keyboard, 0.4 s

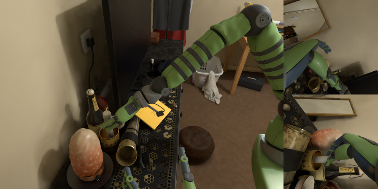R -132 531 520, -67 69 27, -52 -18 -84, 22, tips 15 20 147, 23 57 144, 6 59 144. L 30 380 247, -41 -12 90, 91 -2 41, 118, tips 15 27 141, 23 -110 144, 6 -110 144. Camera 680, -1 60 80, 100 1 0

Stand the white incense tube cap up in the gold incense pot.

R> f5 x15
